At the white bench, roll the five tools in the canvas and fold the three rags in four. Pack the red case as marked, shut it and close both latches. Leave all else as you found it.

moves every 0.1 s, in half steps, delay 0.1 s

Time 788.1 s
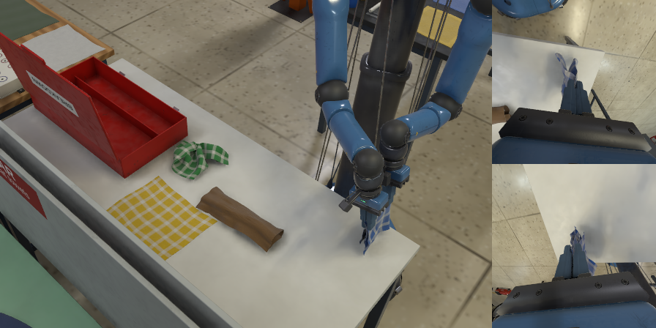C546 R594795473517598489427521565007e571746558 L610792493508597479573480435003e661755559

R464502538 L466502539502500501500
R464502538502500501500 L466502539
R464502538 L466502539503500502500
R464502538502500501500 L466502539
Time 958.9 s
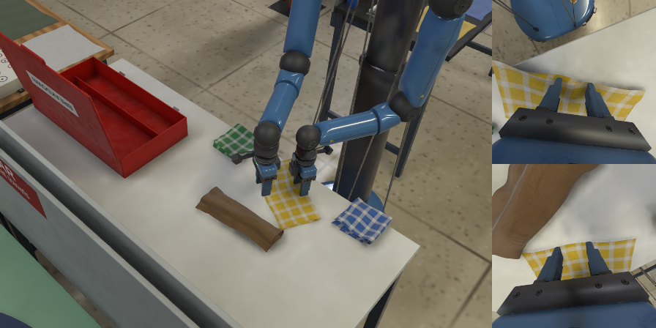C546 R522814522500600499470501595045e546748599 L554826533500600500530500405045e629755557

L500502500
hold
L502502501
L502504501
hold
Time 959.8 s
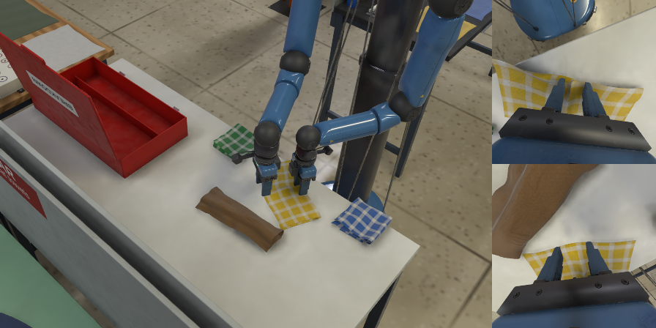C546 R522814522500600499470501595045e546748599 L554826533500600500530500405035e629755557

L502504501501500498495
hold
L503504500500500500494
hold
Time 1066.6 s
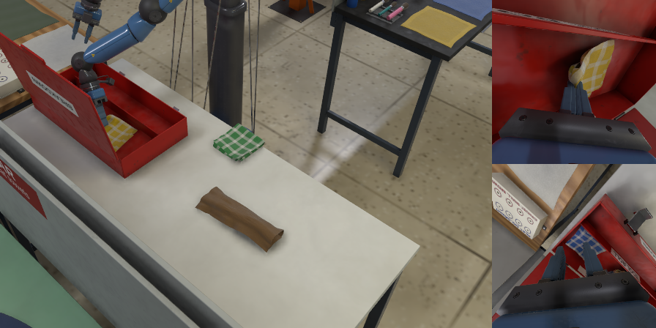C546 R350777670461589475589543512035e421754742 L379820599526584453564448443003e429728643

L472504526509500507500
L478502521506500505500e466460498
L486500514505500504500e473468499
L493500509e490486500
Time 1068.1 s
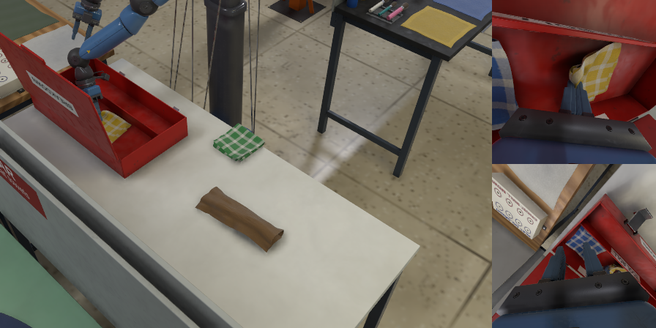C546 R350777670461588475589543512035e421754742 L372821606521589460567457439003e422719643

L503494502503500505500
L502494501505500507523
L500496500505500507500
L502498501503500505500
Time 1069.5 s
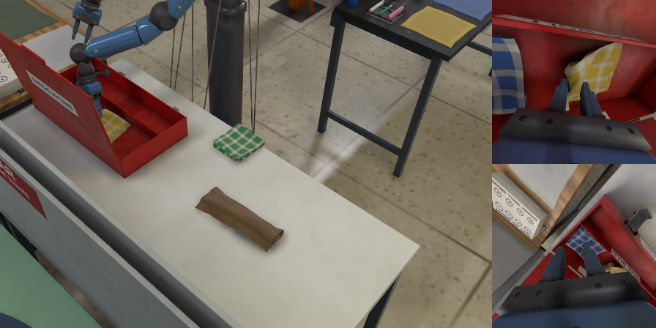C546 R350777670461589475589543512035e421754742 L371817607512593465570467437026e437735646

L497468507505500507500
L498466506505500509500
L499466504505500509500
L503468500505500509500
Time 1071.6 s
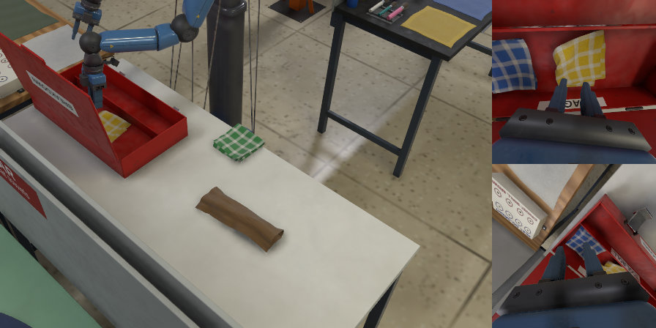C546 R350777670461588475589543512035e421754742 L375801604493598482558489419028e453745644

L516510480507532498500
L515510481504532498503
L515510481504532498500
L518510481505532497500
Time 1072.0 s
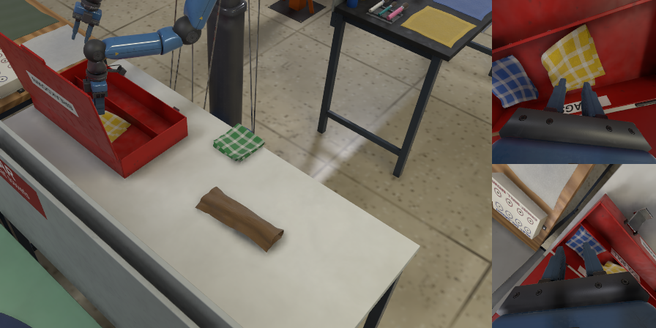C546 R350777670461588475589543512035e421754742 L379804599491599488535492407031e456746642

L516510480505532497500
L515512481505532497500
L512514482502532497500
L512516482501532496503
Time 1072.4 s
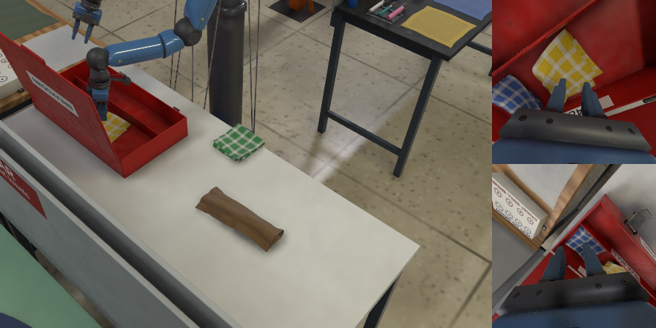C546 R350777670461588475589543512035e421754742 L382807595491599495511496401031e456745639

L511516483501534496500
L511516483501534496504
L511516483501532496500
L512516482499532494500
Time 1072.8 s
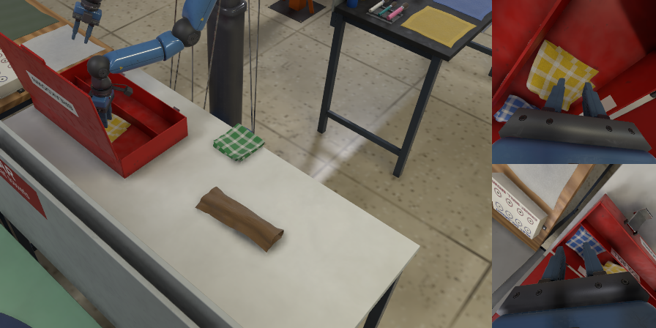C546 R350777670461588475589543512035e421754742 L385810591494600498485497401035e456744636

L512516482499532494500
L511516483501532496500
L511516483501532496503
L512516482501530496500
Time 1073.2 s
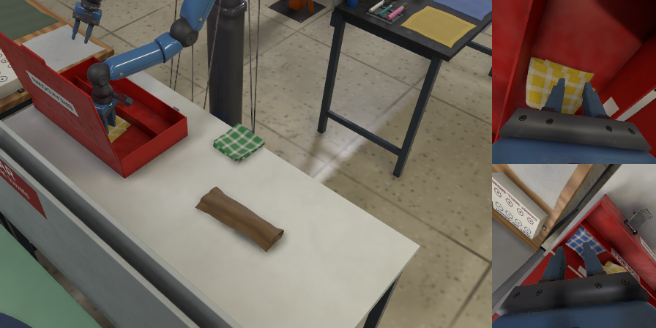C546 R350777670461588475589543512035e421754742 L387814587497600499460498408038e454742633

L510522485501526496500
L506526489500520497500
L504528495
L503530500500502500500
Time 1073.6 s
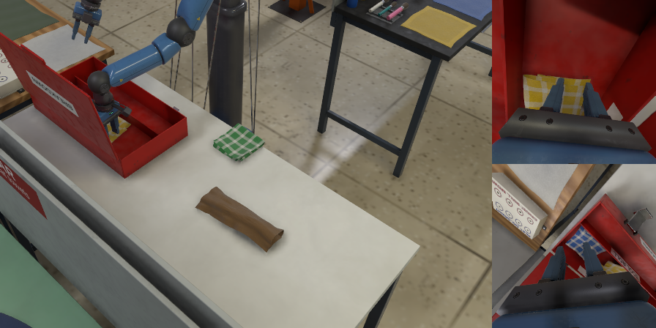C546 R350777670461588475589543512035e421754742 L389819584500600500445500417038e452740630

L500518500
hold
hold
hold
L502506501501510498500
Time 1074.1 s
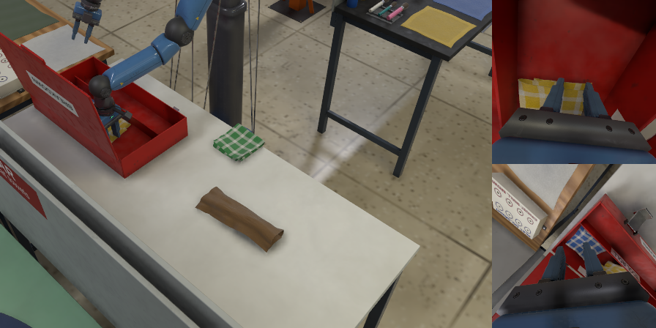C546 R350777670461588475589543512035e421754742 L389823584500600500444500417038e451739629

L503512500501520498500
L501510498500514500500
hold
hold
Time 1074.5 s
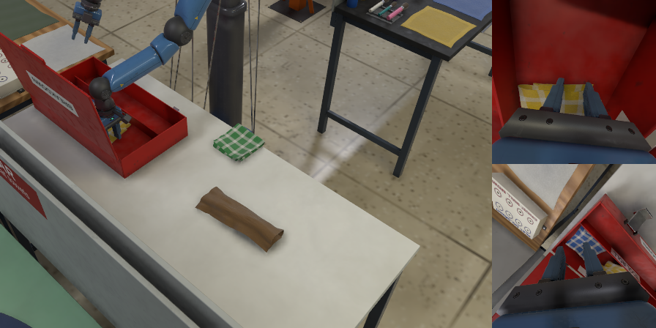C546 R350777670461588475589543512035e421754742 L389825584500600501437501422038e450738628

L502500501
hold
hold
L500504500
L500508500
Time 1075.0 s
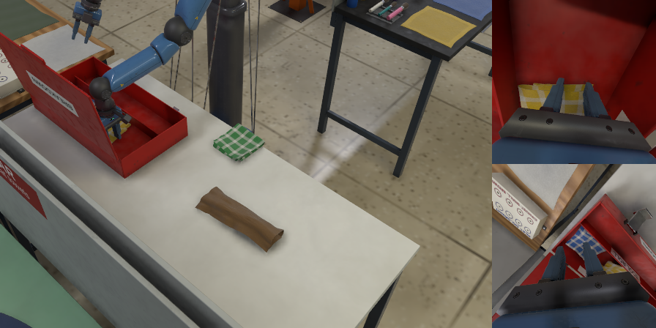C546 R350777670461588475589543512035e421754742 L389824584500600501437500422038e450739628

L500510500498500499500
L500500500500500500500
hold
hold
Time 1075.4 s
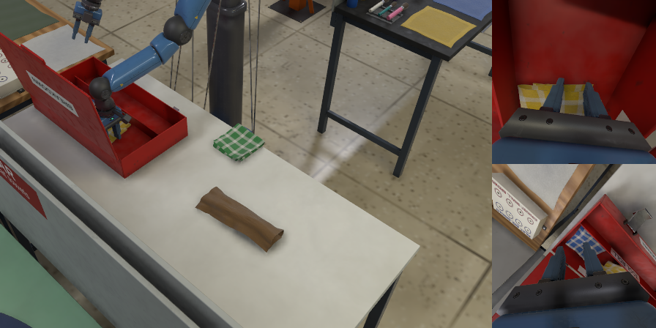C546 R350777670461588475589543512035e421754742 L389824584500600501437500422038e450738628

hold
hold
L502500501
L502502501498500499500
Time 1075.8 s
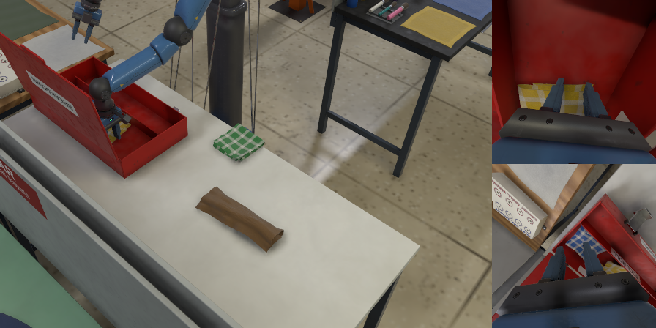C546 R350777670461588475589543512035e421754742 L389825584500600501437501422038e450738628

hold
L500504500
L500506500
L500506500500500500493
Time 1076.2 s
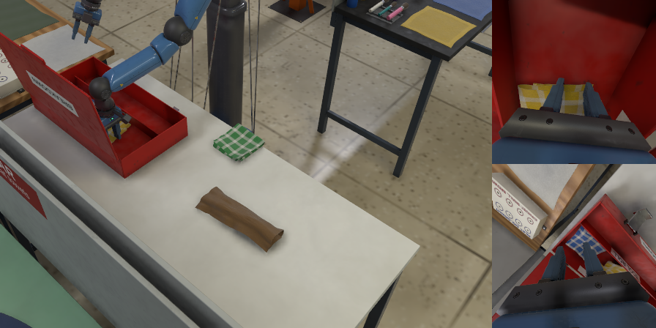C546 R350777670461588475589543512035e421754742 L389825584500600500437500422038e450738628

hold
hold
L500506500500500500504
hold
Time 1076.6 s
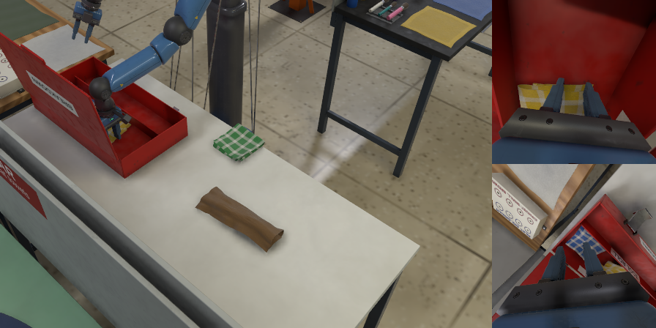C546 R350777670461588475589543512035e421754742 L389825584500600500437500422035e449738628

hold
L502506501498500499494
hold
hold
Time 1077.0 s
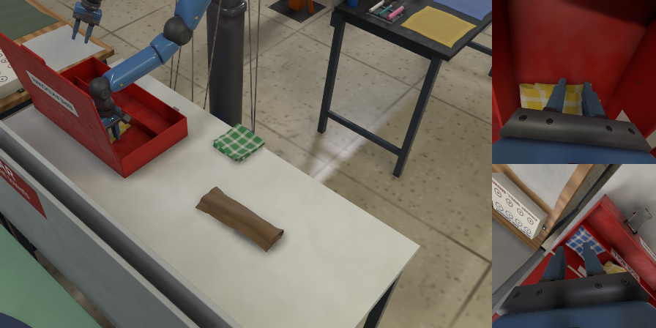C546 R350777670461588475589543512035e421754742 L389825584500600500437500422032e449738628

hold
hold
hold
L503506500500500500495
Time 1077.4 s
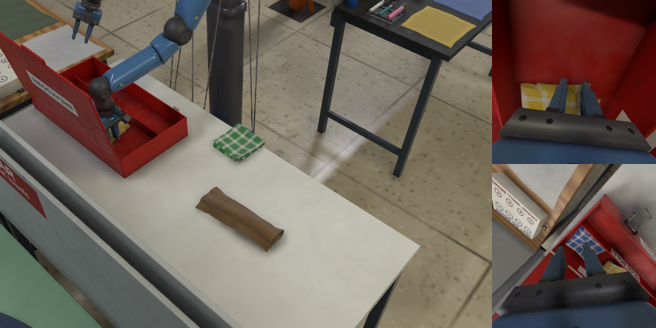C546 R350777670461588475589543512035e421754742 L389825584500600500437500422027e449738628

hold
L500506500500500500495
hold
L502506501500500500494
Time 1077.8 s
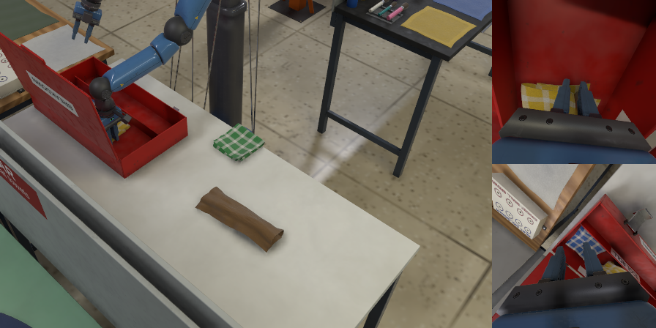C546 R350777670461588475589543512035e421754742 L389825584500600500437500422019e450738628

hold
hold
L501508498
L501508498500500497496
L502506501
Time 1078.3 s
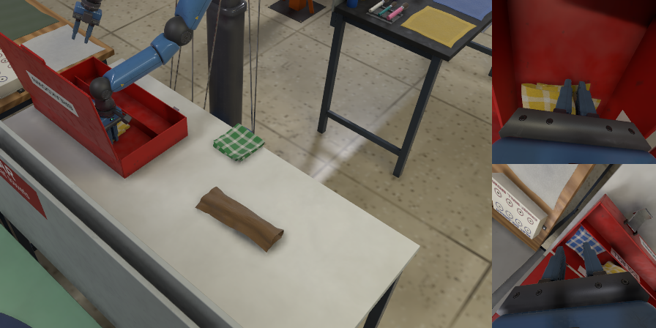C546 R350777670461588475589543512035e421754742 L389825584499600500437500422013e450738628

L502506501500500500497
hold
L502506501501500498495
hold
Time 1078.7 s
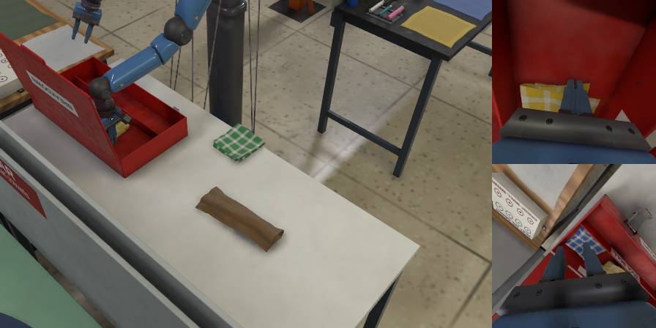C546 R350777670461588475589543512035e421754742 L389825584499600500437500422004e450738628

hold
hold
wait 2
L502498501500502500500
L500492503498502499500
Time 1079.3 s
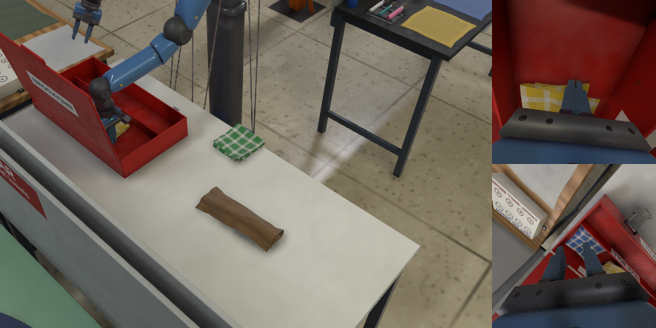C546 R350777670461588475589543512035e421754742 L389825584500600500437500422002e449738628

L498486503497502500500
L495478503496504502500
L493476505498506503500
L490476503498508503500
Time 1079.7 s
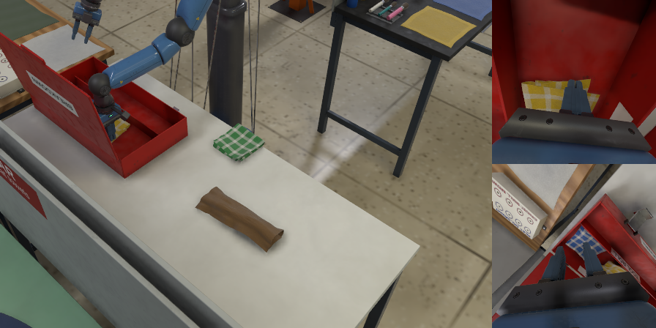C546 R350777670461589475589543512035e421754742 L388821584499600498435498424002e451740630

L488480503496508502500
L483482502495510503500
L482482501496512505500
L483484499496512505500
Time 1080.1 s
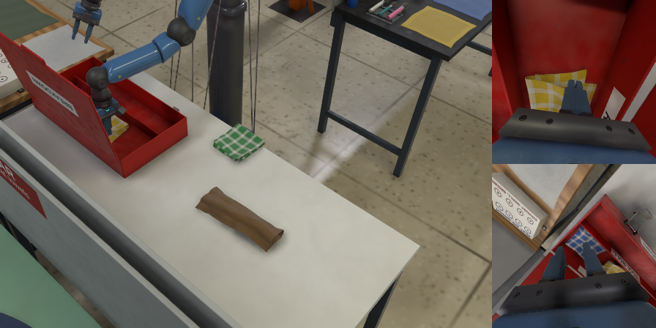C546 R350777670461588475589543512035e421754742 L385817585496600495430494429002e452741632

L481494495496514505500
L482506491498516503500
L488512490499512502500
L495516491499508502500
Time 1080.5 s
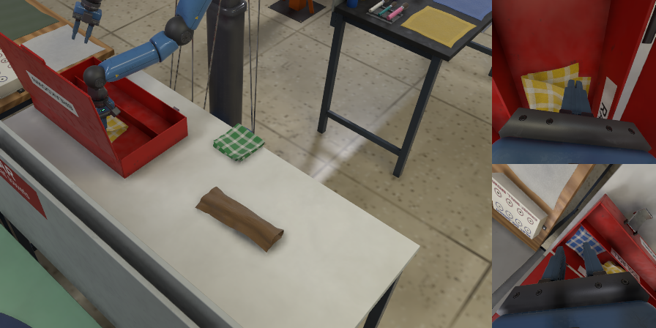C546 R350777670461588475589543512035e421754742 L381816584493600494423491437002e450740631

L498520493
L504520495
L504516495
L502512497
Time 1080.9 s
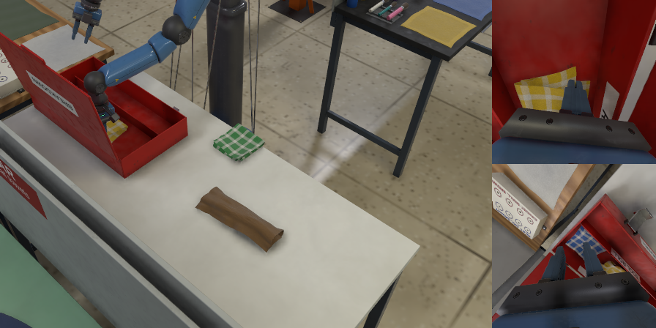C546 R350777670461589475589543512035e421754742 L381821582493600494421490439002e448738629

hold
hold
hold
L506502505504494495500
L512506510506490492500
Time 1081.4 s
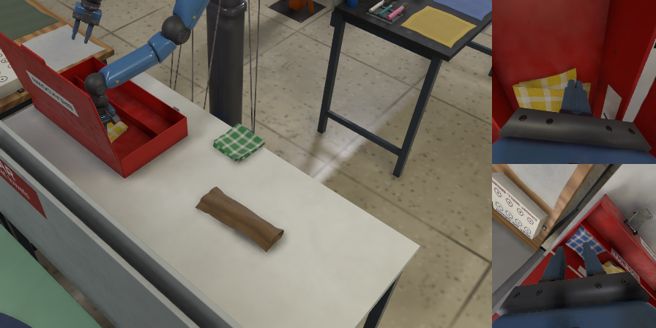C546 R350777670461588475589543512035e421754742 L381822582492600494421490439002e448738629

L514508508507488491500
L514510508509488492500
L506504505507494495500
hold
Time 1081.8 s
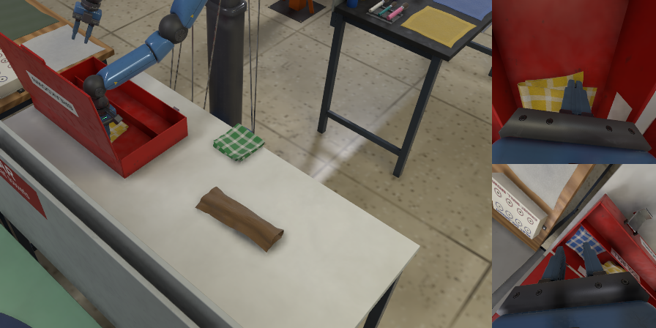C546 R350777670461588475589543512035e421754742 L384823584499600499426499432002e446735627

hold
hold
L502498501500498500520
L503496500
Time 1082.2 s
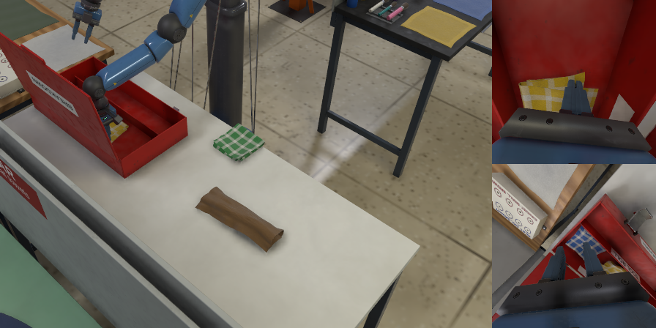C546 R350777670461588475589543512035e421754742 L384824584500600500427500432002e445735626

hold
L500500500498500499500
hold
hold
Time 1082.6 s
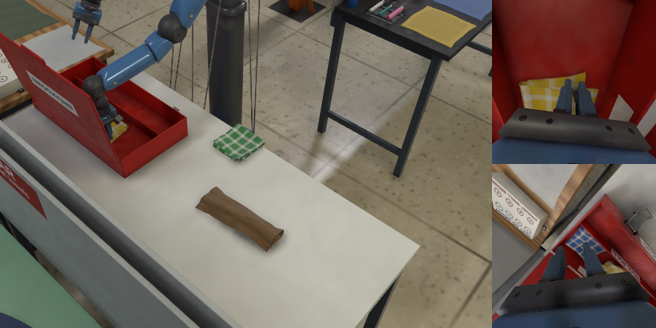C546 R350777670461588475589543512035e421754742 L384823584500600500427500431020e445735627

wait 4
L501498498
hold
hold
hold
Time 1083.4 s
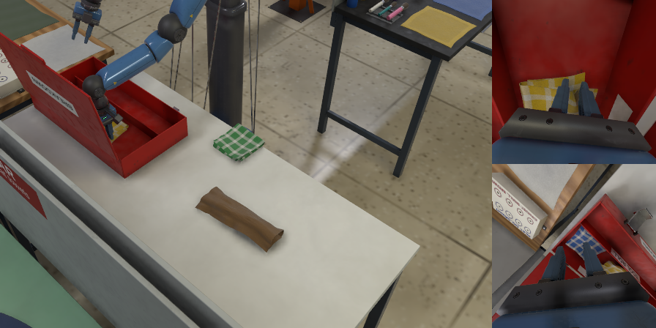C546 R350777670461588475589543512035e421754742 L385823584500600499427500431022e445735627

L503494500502498501503
L504488501502496501508
L506482499500496500500
L506480499500494500506
